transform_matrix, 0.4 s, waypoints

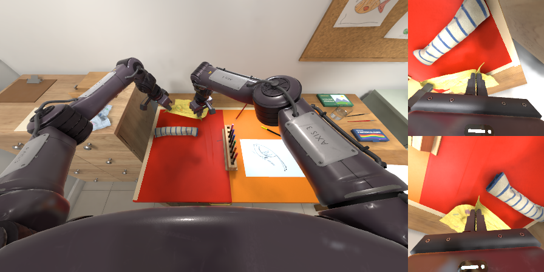R 652 27 830, 17 13 -98, -60 80 0, 2. L 680 197 851, 26 -21 -94, 64 77 0, 2. Base. Head 0 56. Camera 129 2 1396, 56 0 -83, 0 -100 0
right matrix: -0.778 -0.604 0.171 0.652 -0.590 0.797 0.130 0.027 -0.215 0.000 -0.977 0.830; gripper: 0.002
left matrix: -0.724 0.640 0.259 0.680 0.603 0.769 -0.215 0.197 -0.336 0.001 -0.942 0.851; gripper: 0.002
base: 0.000 0.000 0.000
head: 0.000 0.977

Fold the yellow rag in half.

right matrix: -0.779 -0.603 0.170 0.653 -0.589 0.797 0.129 0.027 -0.214 0.000 -0.977 0.868; gripper: 0.000
left matrix: -0.723 0.640 0.259 0.681 0.604 0.768 -0.213 0.197 -0.335 0.002 -0.942 0.888; gripper: 0.000
head: -0.003 0.977
